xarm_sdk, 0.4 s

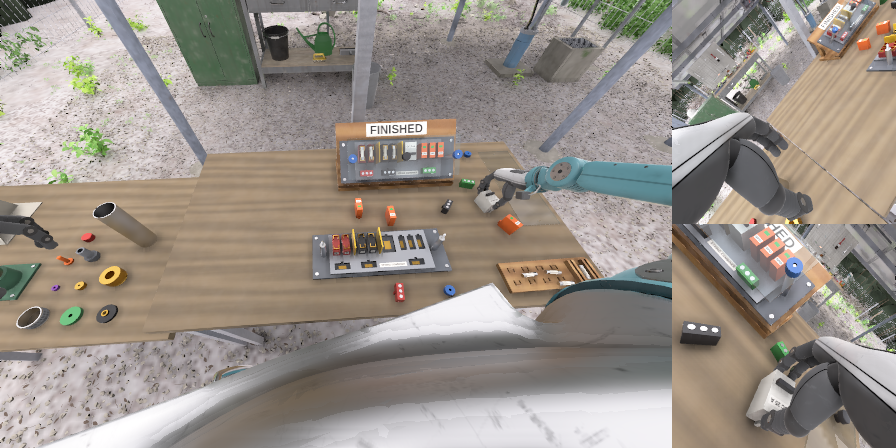R 395 -622 42, 0 0 -100, 99 -14 0, 47, tips 13 14 125, 29 74 125, 5 77 125. L 389 400 263, 0 0 -100, -87 50 -1, 66, tips 15 -6 124, 21 -88 125, 4 -87 125. Base. Head -18 57. Camera 111 -22 587, 52 -17 -84, -31 -95 0
right.set_servo_cartesian([395.0, -621.9, 41.8, -179.8, -0.2, 82.0])
right.set_gripper_position(414)
right.move_thumb(12.7, 13.9, 124.5)
right.move_index(28.7, 73.9, 124.8)
right.move_middle(5.5, 77.4, 125.0)
left.set_servo_cartesian([388.5, 400.4, 263.1, -179.6, -0.1, -120.0])
left.set_gripper_position(587)
left.move_thumb(15.1, -6.1, 124.2)
left.move_index(21.3, -87.5, 125.0)
left.move_middle(4.2, -87.3, 125.0)
base.move(0.0, 0.0, 0.0)
head.move(-17.9, 56.9)

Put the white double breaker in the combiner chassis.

right.set_servo_cartesian([388.7, -572.4, 77.5, -179.8, -0.1, 106.6])
right.set_gripper_position(284)
right.move_thumb(20.3, 52.4, 113.5)
right.move_index(20.5, 50.9, 119.1)
right.move_middle(4.5, 61.8, 121.3)
left.set_servo_cartesian([388.4, 400.5, 263.3, -179.6, -0.1, -120.0])
left.set_gripper_position(588)
left.move_thumb(14.9, -6.2, 124.2)
left.move_index(21.3, -87.6, 125.0)
left.move_middle(4.3, -87.3, 125.0)
